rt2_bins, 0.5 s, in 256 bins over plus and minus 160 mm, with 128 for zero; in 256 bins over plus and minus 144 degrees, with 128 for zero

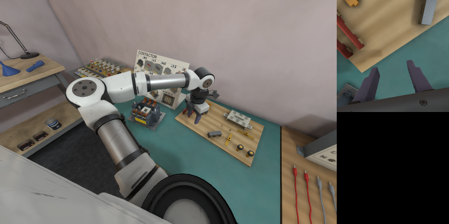R 639 34 110, 0 0 -100, -68 -74 0, 52. Base. Head 20 47. Camera 245 27 552, 64 23 -73, 34 -94 0

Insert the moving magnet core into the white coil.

0 127 48 108 128 128 116 135 128 128 128 128 128
